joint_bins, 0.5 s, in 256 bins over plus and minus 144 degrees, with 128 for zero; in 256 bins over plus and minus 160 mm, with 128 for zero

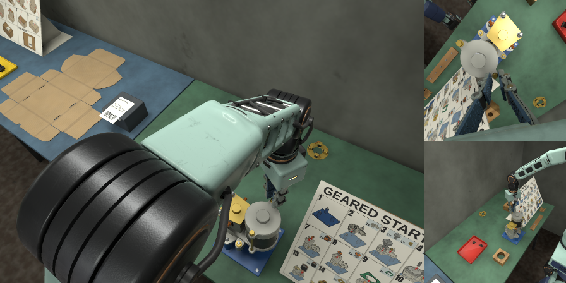R joints 26 22 26 109 -12 52 -144, 477 -30 1071, 0 0 -100, 49 87 0, 16. Torso joints 442. Base. Camera 163 -159 1719, 45 42 -79, 58 -81 -10

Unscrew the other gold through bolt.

124 128 123 128 131 128 152 30 128 128 128 128
